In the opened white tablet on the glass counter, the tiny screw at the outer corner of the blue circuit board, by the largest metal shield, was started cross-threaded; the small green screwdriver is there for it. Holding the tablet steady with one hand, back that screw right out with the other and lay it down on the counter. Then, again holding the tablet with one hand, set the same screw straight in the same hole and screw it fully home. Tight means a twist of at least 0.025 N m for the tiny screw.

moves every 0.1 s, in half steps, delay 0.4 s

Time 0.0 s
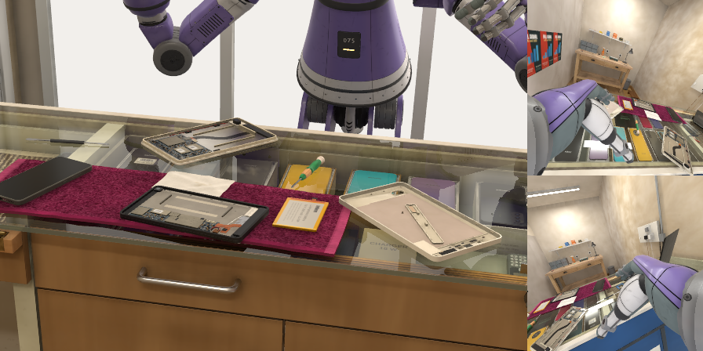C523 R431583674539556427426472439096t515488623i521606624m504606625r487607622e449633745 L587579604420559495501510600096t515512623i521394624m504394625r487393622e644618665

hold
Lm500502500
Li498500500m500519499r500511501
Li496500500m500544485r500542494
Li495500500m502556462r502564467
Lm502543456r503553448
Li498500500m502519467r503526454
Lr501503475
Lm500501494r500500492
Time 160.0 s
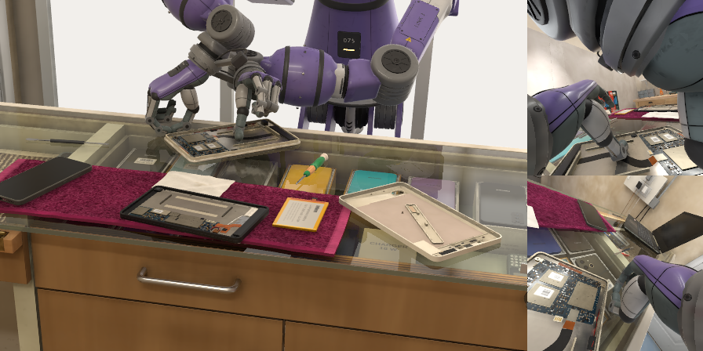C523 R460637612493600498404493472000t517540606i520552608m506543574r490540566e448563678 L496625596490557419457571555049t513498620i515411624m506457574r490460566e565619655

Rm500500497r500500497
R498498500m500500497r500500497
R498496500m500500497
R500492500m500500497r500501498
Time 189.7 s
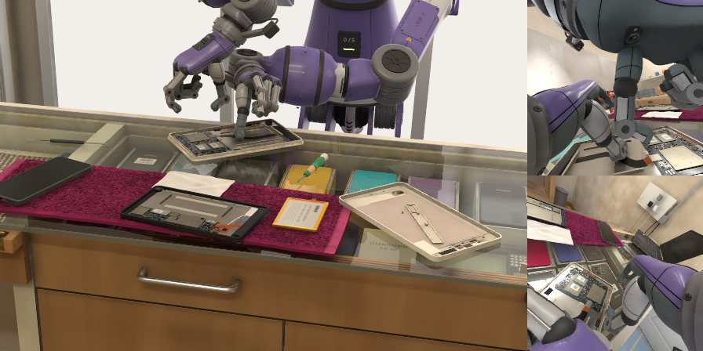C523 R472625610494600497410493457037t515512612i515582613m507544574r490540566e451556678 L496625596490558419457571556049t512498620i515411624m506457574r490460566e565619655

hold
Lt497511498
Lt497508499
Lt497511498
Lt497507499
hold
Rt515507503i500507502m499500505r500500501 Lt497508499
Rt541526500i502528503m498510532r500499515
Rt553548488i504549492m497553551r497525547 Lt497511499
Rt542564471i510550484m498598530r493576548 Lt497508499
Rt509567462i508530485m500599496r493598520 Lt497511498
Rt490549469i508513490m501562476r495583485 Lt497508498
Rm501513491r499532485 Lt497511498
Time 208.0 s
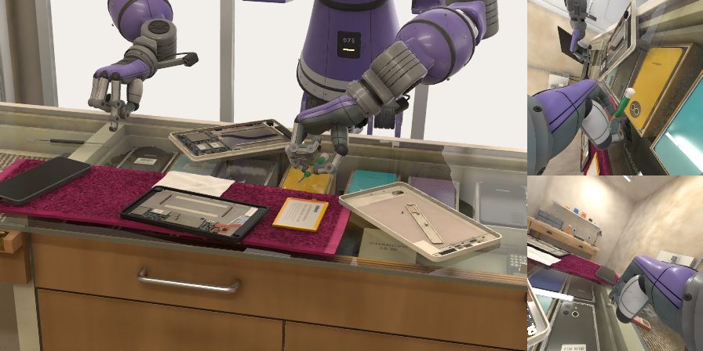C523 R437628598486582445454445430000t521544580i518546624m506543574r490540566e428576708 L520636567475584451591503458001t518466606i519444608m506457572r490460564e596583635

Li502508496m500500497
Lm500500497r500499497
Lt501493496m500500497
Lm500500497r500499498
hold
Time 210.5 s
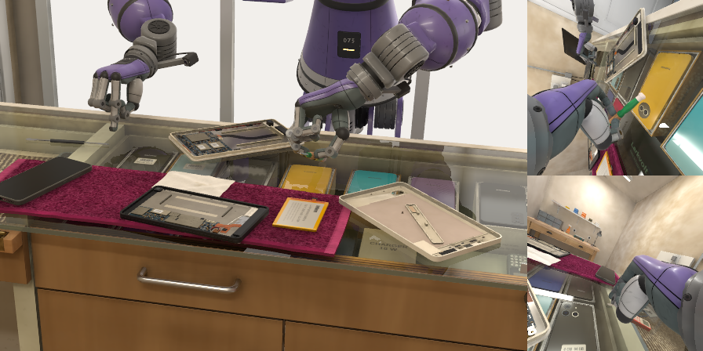C523 R437628598486582445454445430000t521544580i518546624m506543574r490540566e428576708 L520630567475584451591503458001t518466606i519444608m506456565r490458557e597579635

L500512500
L500524500
L500528500
L500524498
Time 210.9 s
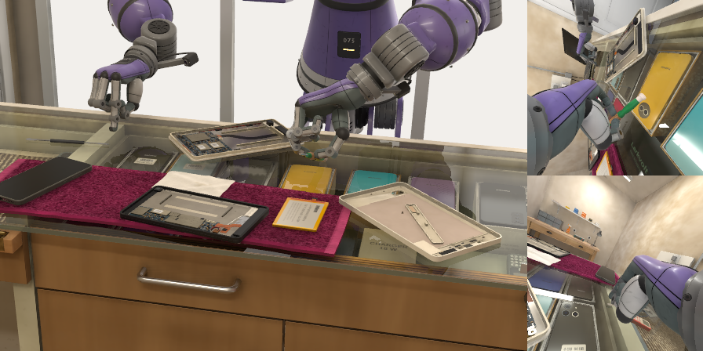C523 R437628598486582445454445430000t521544580i518546624m506543574r490540566e428576708 L520630567475584451591503458001t518466606i519444608m506456565r490458557e597579635

L500518498
L500512500t500497499
Lt500499499i500501499
Lt500501500i500499500
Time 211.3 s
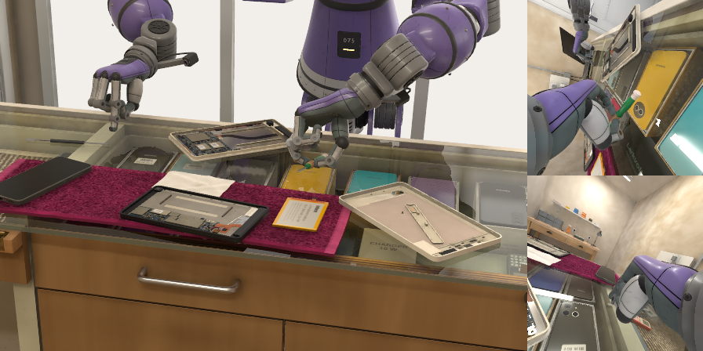C523 R437628598486582445454445430000t521544580i518546624m506543574r490540566e428576708 L520634567475584451591503458001t518466607i519444609m506456565r490458557e597581635

hold
Lt500503500i500498500
Lt500503500i500497500
Lt500506500i499492500m500500501r500500501
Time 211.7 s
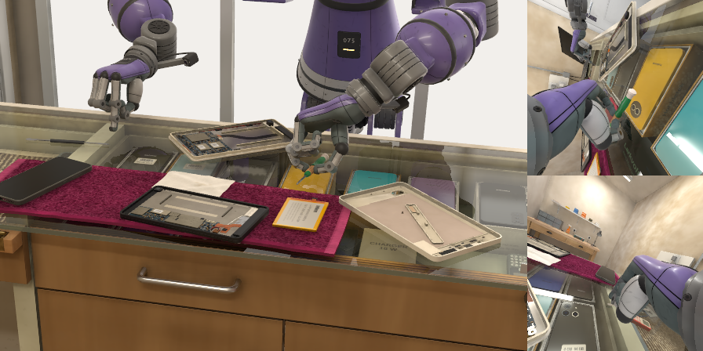C523 R437628598486582445454445430000t521544580i518546624m506543574r490540566e428576708 L520636567475584451591503458002t518466607i519444609m506456565r490458557e596583635

Lt500506501i499491500m500501505r500501505
Lt500503500i499493499m500500506r500501505
Li499497499m500500506r500501506
Lm500500505r500501504
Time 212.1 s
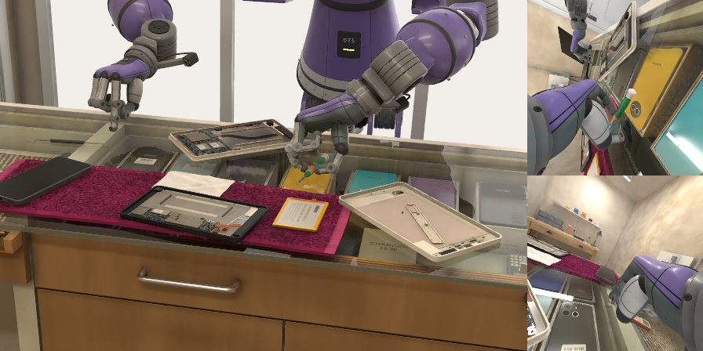C523 R437628598486582445454445430000t521544580i518546624m506543574r490540566e428576708 L520636567475584451591503458006t518469607i519441609m506456565r490458557e596583635

hold
Lr500500502
hold
hold
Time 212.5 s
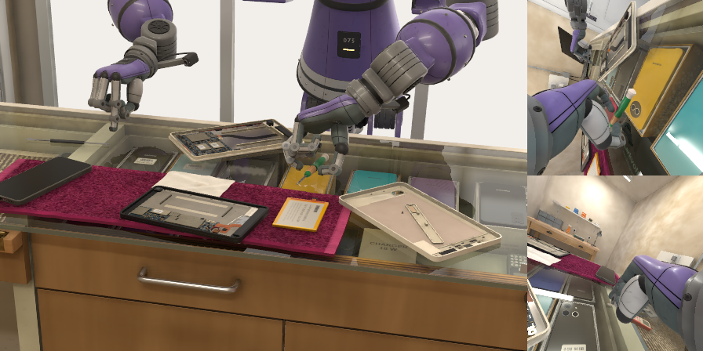C523 R437628598486582445454445430000t521544580i518546624m506543574r490540566e428576708 L520636567475584451591503458014t518474607i518433608m506456571r490459563e596583635

L502500506e506486498
L506500512e518486498
L510498518
L510502522
L506502514
L502504506
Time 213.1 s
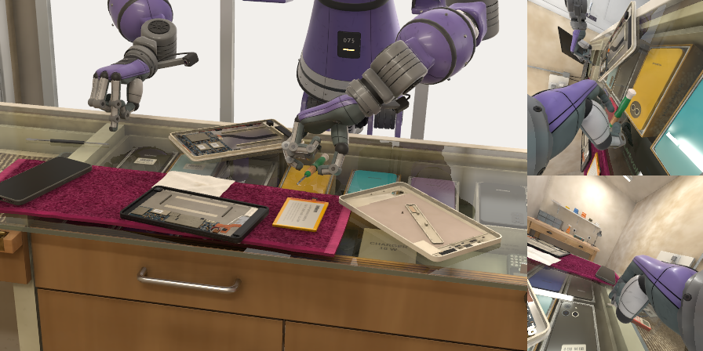C523 R437628598486582445454445430000t521544580i518546624m506543574r490540566e429576708 L520636567475584451591503458014t518473607i517433608m506457574r490460566e597582635

hold
Lt500499500
Lt500499500
hold
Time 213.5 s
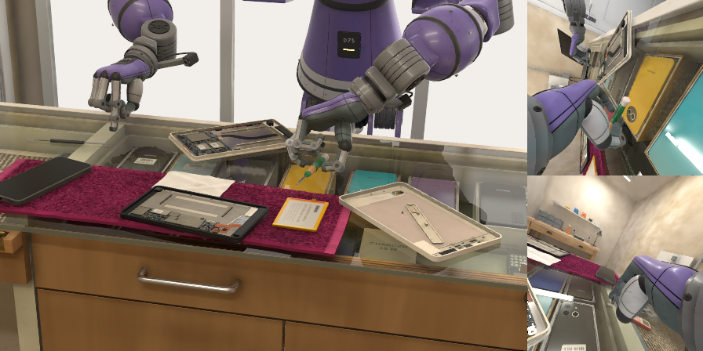C523 R437628598486582445454445430000t521544580i518546624m506543574r490540566e428576708 L522636571475584451591503458013t518473607i517433608m506457574r490460566e602580635

hold
L500502498500500496500t501495500i501505500
hold
L498502500498500496500
L500502500t500498500i500505500
hold
Lt500499500i500504500
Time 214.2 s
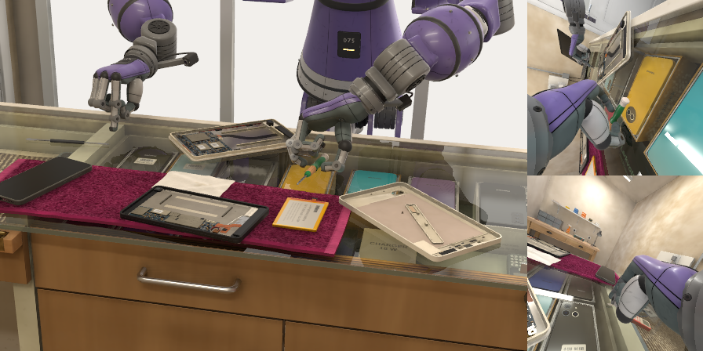C523 R437628598486582445454445430000t521544580i518546624m506543574r490540566e428576708 L522637571476584451591502458012t517472606i517434608m506457574r490460566e602580635

Lt500498500i500504500
Lt500497500i500504500
Lt500500499i500501500
Lt501498498i501503498m500500499r500500498
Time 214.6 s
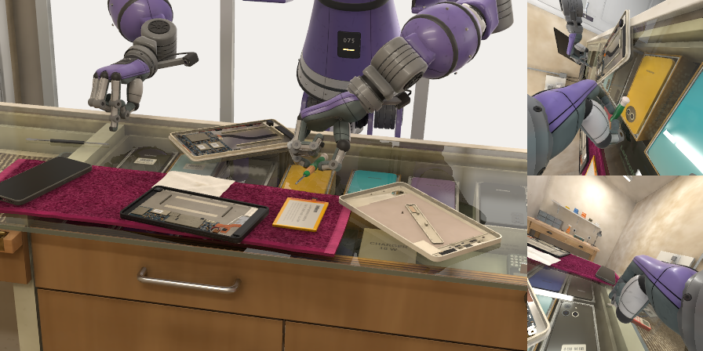C523 R437628598486582445454445430000t521544580i518546624m506543574r490540566e428576708 L522636571477584451591500458004t517467606i518440607m506457574r490460566e602580635

Lt501495497i501506497m500500497r500500497
Lt501493497i501506497
Lt500493497i501507497m500500497r500500497
Lm500500497r500500497
Lm500500497
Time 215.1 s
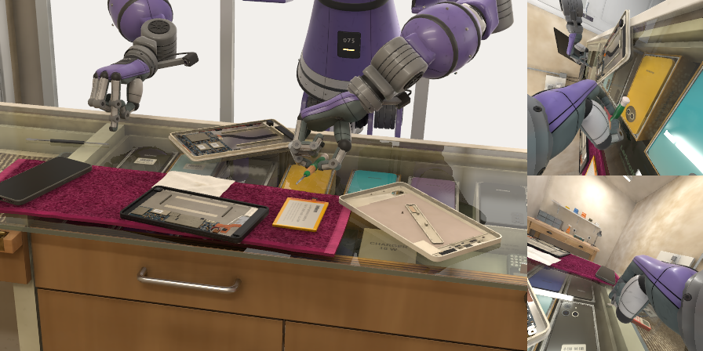C523 R437628598486582445454445430000t521544580i518546624m506543574r490540566e428576708 L522636571477584451591500458002t518467606i519442607m506457573r490460565e602580635

Lt501493497m500500497r500500497
hold
Lm500500497r500499497
L500500500
L500496500
L500490500t500494498m500499498r500499498
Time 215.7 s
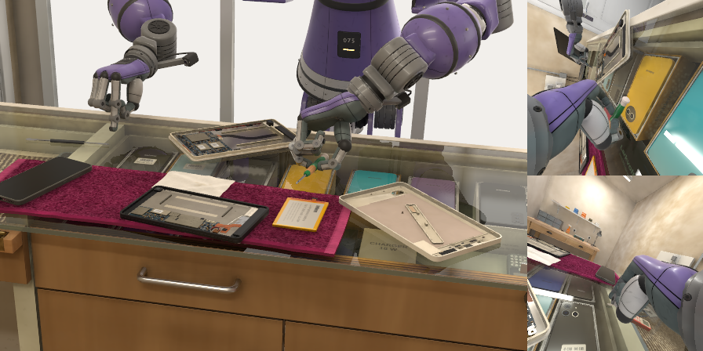C523 R437628598486582445454445430000t521544580i518546624m506543574r490540566e428576708 L522637571477584451591500458001t518466606i518442607m506457567r490459560e602580635

L500482500t500497499i501504499
L500476500i500503499r500499499
L500470500r500500501
L500470500m500500501
L500480500
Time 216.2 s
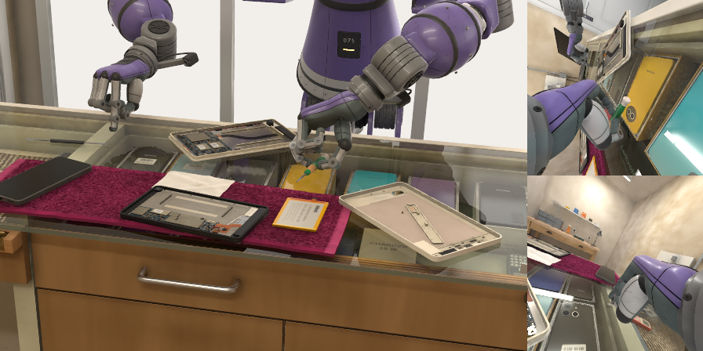C523 R437628598486582445454445430000t521544580i518546624m506543574r490540566e428576708 L522636571477584451591500458001t518466606i519443607m506456565r490458557e602579635

hold
hold
hold
hold
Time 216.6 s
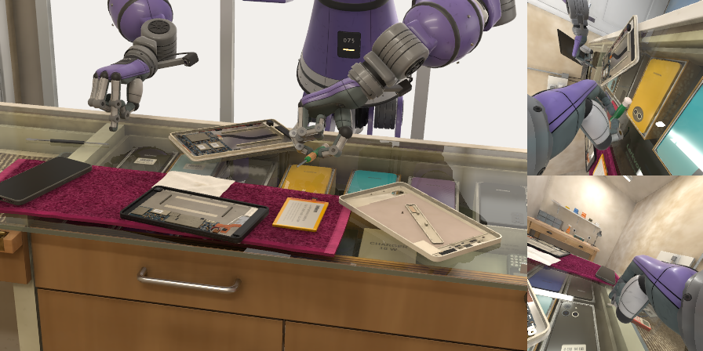C523 R437628598486582445454445430000t521544580i518546624m506543574r490540566e428576708 L522630571477584451591500458002t518466606i518443608m506456564r490458557e603576635

L490490508508496502500
L480480516516492504500
L468472526522486506500
L460472533528484508500
L457474537530482508500
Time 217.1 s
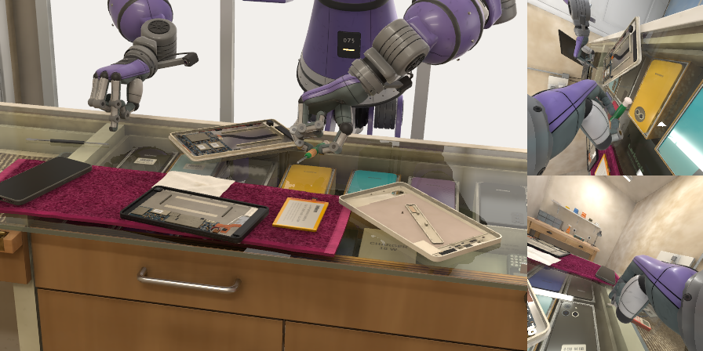C523 R437628598486582445454445430000t521544580i518546624m506543574r490540566e428576708 L522629571477584451591500458002t518466606i518442608m506456564r490458557e603576635

L456474535530482508500m500500501r500500501
L456476535530482508500
L456476535532480510500i501503498
L458478531530480510500e486500500
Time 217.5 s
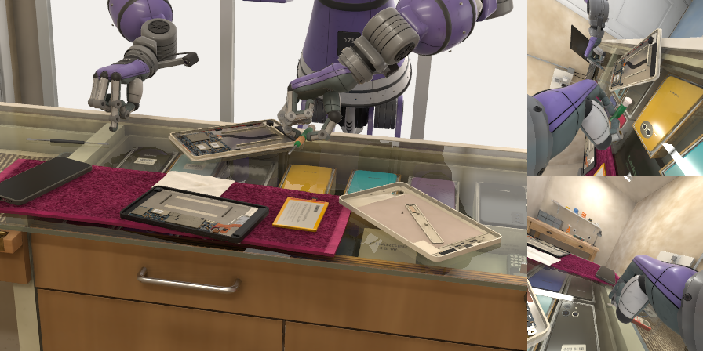C523 R437628598486582445454445430000t521544580i518546624m506543574r490540566e428576708 L516625576477590462594509467002t518466606i518442608m506456564r490458557e600573635

L458478529530482508500i501504498e480502500
L458480529530482508500i500503498
L458478527530482508500
L458480527532480510500e478506498
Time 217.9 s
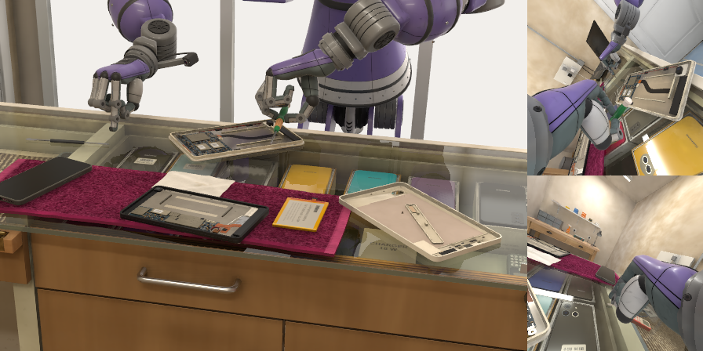C523 R437628598486582445454445430000t521544580i518546624m506543574r490540566e429576708 L507620584476595479596521484002t518466606i518442608m506456565r490458558e596570635

L460482525530480510500e484514498
L462486523530482508500e486514502
L462486523530482508500e480506500
L462484521530480508500e484500502
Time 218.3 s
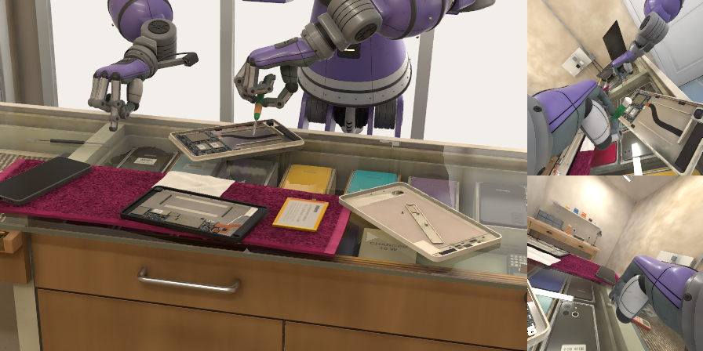C523 R437628598486582445454445430000t521544580i518546624m506543574r490540566e428576708 L498615591472596497596528502002t518466606i518442608m506456565r490458558e592570635

L462486519530480508500e484508502
L464488519530482510500e484514500
L464490519530482510500i501504498
L464492517530482508500
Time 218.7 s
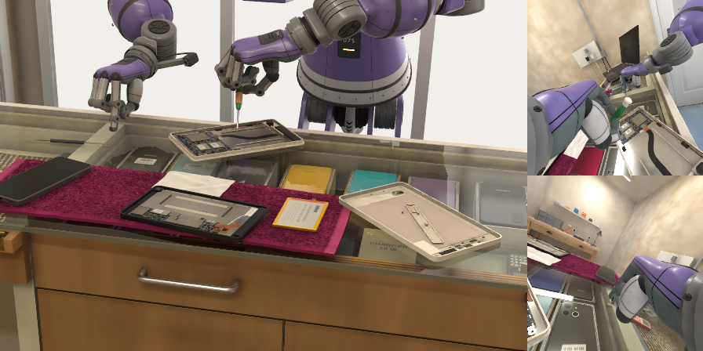C523 R437628598486582445454445430000t521544580i518546624m506543574r490540566e429576708 L490611596466593514593531522002t518466606i518442607m506456565r490458558e588572636

R500500500 L466494516530480508500
L468496514530480508500
L468496514530480508500e490512502
L468500514530482508500
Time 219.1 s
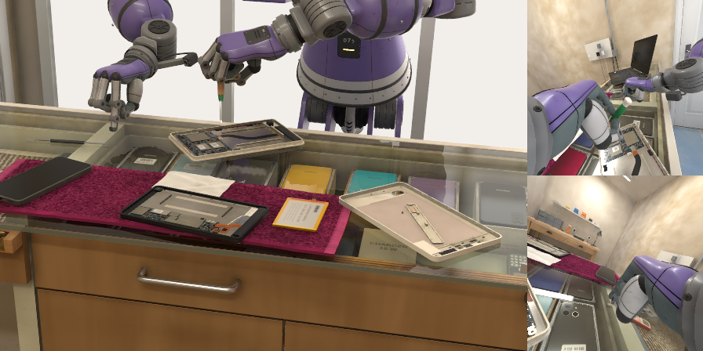C523 R437628598486582445454445430000t521544580i518546624m506543574r490540566e428576708 L481609601457586529586529541002t518466606i518442607m506456565r490458558e585574636

L468502514530482510500
L472506512530480510500
L474510512530480508500
L474516510532480508500
